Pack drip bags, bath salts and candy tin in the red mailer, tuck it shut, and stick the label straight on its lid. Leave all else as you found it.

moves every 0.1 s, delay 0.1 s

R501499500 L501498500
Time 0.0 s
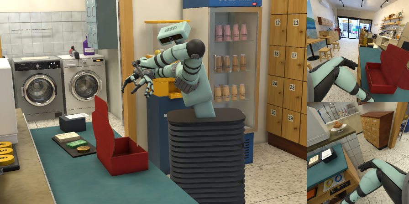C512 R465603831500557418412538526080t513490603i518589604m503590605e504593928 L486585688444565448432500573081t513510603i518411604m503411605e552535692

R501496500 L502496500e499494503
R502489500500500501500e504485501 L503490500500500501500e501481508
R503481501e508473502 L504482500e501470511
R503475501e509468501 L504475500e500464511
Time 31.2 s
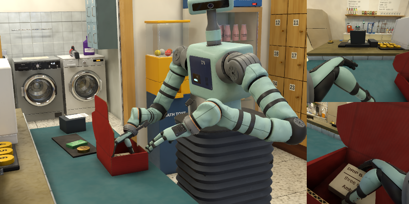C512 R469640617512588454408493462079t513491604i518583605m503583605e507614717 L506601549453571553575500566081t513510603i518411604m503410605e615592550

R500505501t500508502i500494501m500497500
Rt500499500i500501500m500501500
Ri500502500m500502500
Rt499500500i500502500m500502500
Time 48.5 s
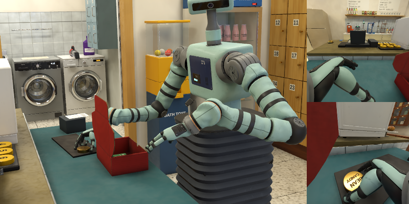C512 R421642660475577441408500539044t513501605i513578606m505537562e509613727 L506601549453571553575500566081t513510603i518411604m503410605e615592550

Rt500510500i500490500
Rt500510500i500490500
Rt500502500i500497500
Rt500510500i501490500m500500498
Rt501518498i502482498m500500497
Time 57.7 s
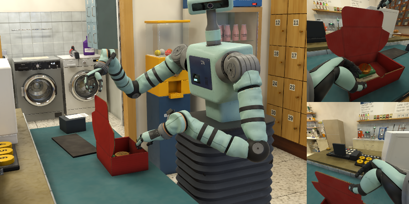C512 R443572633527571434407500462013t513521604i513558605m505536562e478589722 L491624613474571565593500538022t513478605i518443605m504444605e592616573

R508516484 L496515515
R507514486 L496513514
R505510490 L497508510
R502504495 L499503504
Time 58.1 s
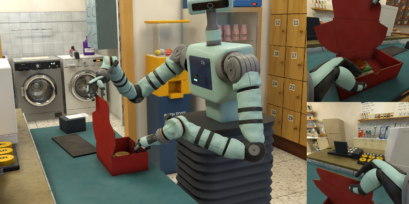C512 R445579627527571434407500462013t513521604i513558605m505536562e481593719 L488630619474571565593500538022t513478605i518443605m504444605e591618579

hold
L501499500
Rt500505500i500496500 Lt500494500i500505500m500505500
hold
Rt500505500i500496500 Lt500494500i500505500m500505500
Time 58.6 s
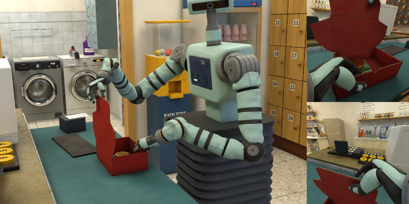C512 R446579626527571434407500462010t513523604i513556605m505536562e481593718 L488631620473571565593500538017t513476605i518446605m504446606e591618579

Rt500499500i500496500 Lt500494500i500505500m500506500
Rt500499500i500496500 Lt500495500i500505500m500505500
Ri500495500 Lt500494500i500505500m500506500
Ri500495500 Lt500494500i500506500m500506500
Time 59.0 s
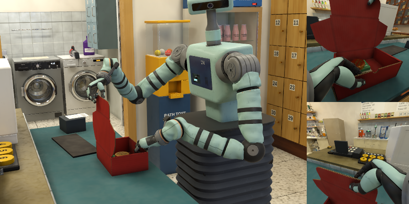C512 R446579626527571435407500462008t513523605i513551605m505536562e481593718 L488631620473571565593500538004t513469605i518452605m504452606e591618579

Ri501495500 Lt500497500i500506500
Ri501495500 Lt500493497i500503498m500502498
Ri501495500 Lt502483492i499509495m500505496
Rt500505499i500497499 Lt503474487i499514492m500508495
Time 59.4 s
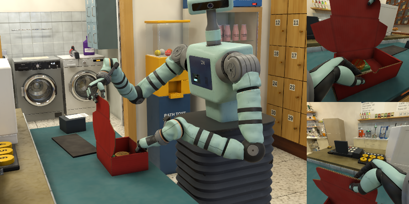C512 R445579626527571434407500462005t513523605i514545606m505536562e481593718 L488631620474571565593500538000t513467605i518455606m503455606e591618579

Rt501514496i502489495m500500499 Lt503473486i499515492m501509495
Rt502523492i504480490m500500497 Lt504475487
Rt503527489i504480487
Rt502520493i502488493m500500497 Li502515493
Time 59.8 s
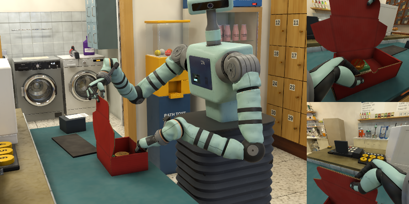C512 R446579626527571435407500462000t513527604i515537604m505537560e481593718 L488631620473571565593500538000t512465604i515456604m504455605e591618579

Rt502518494i502489494m500500497
hold
Rm500500497
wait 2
Ri502487493m500500498
R502498500500500501500
R502498501498500505500
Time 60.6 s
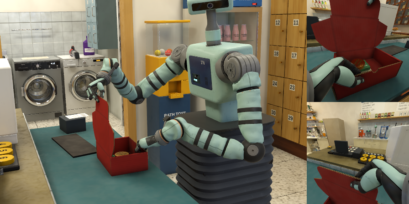C512 R446579626527571435407500462000t513528604i515538604m505539556e481593718 L488631620473571565593500538000t513465604i517455605m505455605e591618579

R503498501496500510500
R504499502495500514500
R505499502494501517500t502519493m500500498
R505499501493501518500 L501499500t503476488m499510495
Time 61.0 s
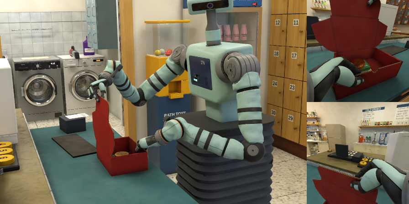C512 R446579626516570430409483462000t513528604i515538603m505539556e486599720 L488631620473571565593500538000t513465604i517455605m505455605e591618579

R505500501493500518500t502522491i503485492
R507501502492500518500t502525489i503483490m500499499
R508502502492501518500t503527488i504483489
R508503503493501518500
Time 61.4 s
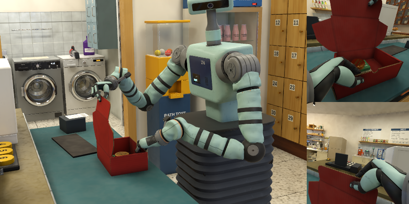C512 R448579627499564423417456465000t514527604i515537603m505541556e495606724 L488631619473571565593500538000t512465604i517455605m502455605e591618579

R509505503492501518500t502527488
R510506503492501518500m500498500
R511508503492501518500
R511510504492501518500
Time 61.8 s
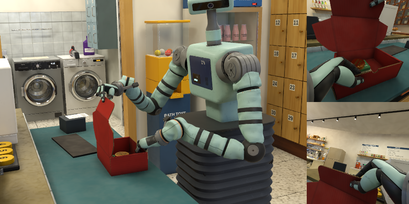C512 R452580629483553417432433471000t514528604i515538603m505542556e506612728 L488631619473571565593500538000t512465604i517455605m502455605e591618579

R511512504492500518500
R510515503492500518500
R509517503492500518500t501518493i503485492 Lt502481492i500512495m501508496
R507519502492500518500t500506498i501494497m500501500 Lt501493498i500504499m501503499
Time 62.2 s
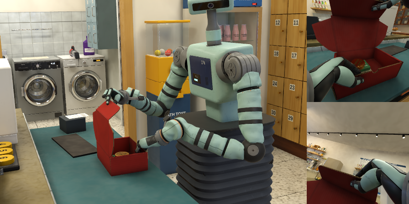C512 R456585630470537412453414480000t513530603i515540604m505541556e515615733 L488631619473571565593500538000t512465604i517455605m502455605e591618579

R505520502493500517500t500498500i500499499m500501500 Lt500501500i499499500m500499500
R503520501494500514500t501497500i500500499 Li499499500
R501517500496500511500t501497500i500500499 Lt500501500i499498500m500498500
R500510500498500506500t501496500i500500499 Lt500502500i500498500m500498500
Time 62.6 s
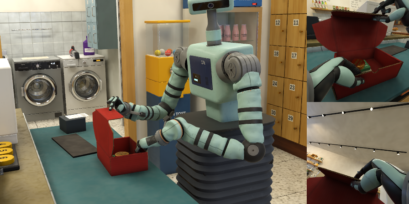C512 R457592631464519409474404490001t513528603i514543604m505541556e518616733 L488631619473571565593500538001t512467604i518454605m502453606e591618579

Rt500494501i499506500m500499501 Lt500506500i499494500m500494500
Rt499492501i499512500m500499502 Lt500512500i500489500m500490500
R501500501t499495501i499513500m500497504 L501498500t500510500i500491500m501491500
R505498508501500497500t499498500 L502494497
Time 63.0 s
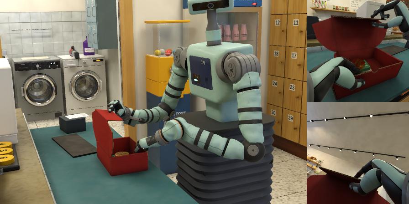C512 R457594631463517409478403491012t513522604i513552604m505541557e518616733 L488631619473571565593500538017t512475605i517446605m502446606e591618579

R509496516502500493500i500503501m500496506 L504490492
R511494522503499490500 L505485488
R511493527504499488500m500498504 L506483486
R506493528505500486500m500499502 L505482484
